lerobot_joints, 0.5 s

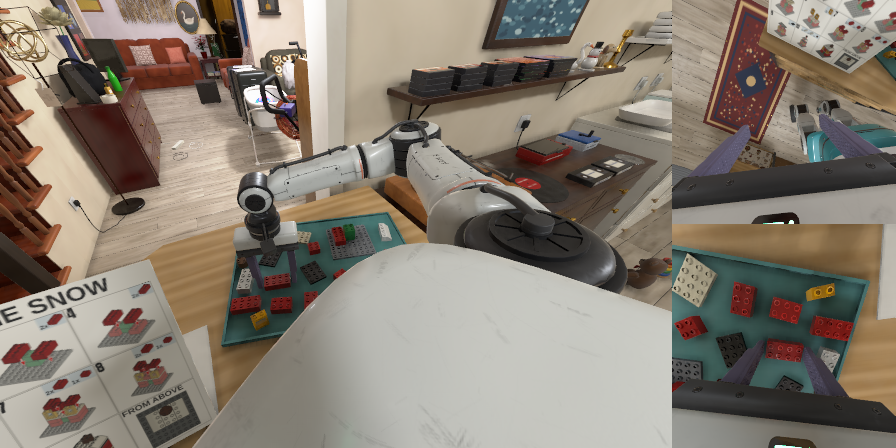R joints 79 64 -94 105 82 -78 -90, 432 -333 26, 0 0 -100, 75 66 0, 72. L joints -2 128 44 120 -37 99 -129, 269 258 382, 0 0 -100, 0 -100 0, 128. Torso joints 376. Base. Head -60 40. Camera 112 -74 534, 38 -66 -65, -87 -50 0
{"right_j1.pos": 79.4, "right_j2.pos": 64.4, "right_j3.pos": -94.3, "right_j4.pos": 104.6, "right_j5.pos": 82.1, "right_j6.pos": -77.6, "right_j7.pos": -90.1, "right_grip.pos": 56, "left_j1.pos": -2.4, "left_j2.pos": 127.6, "left_j3.pos": 44.4, "left_j4.pos": 119.7, "left_j5.pos": -37.0, "left_j6.pos": 98.7, "left_j7.pos": -129.4, "left_grip.pos": 100, "t1.pos": 375.6, "forward.pos": 0.0, "left.pos": 0.0, "turn_left.pos": 0.0, "pan.pos": -60.2, "tilt.pos": 40.2}

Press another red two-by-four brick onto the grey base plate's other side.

{"right_j1.pos": 79.9, "right_j2.pos": 65.3, "right_j3.pos": -93.9, "right_j4.pos": 105.2, "right_j5.pos": 82.5, "right_j6.pos": -78.4, "right_j7.pos": -89.5, "right_grip.pos": 41, "left_j1.pos": -2.4, "left_j2.pos": 127.6, "left_j3.pos": 44.4, "left_j4.pos": 119.8, "left_j5.pos": -37.0, "left_j6.pos": 98.7, "left_j7.pos": -129.3, "left_grip.pos": 100, "t1.pos": 375.6, "forward.pos": -0.2, "left.pos": 0.0, "turn_left.pos": 0.0, "pan.pos": -60.1, "tilt.pos": 40.2}
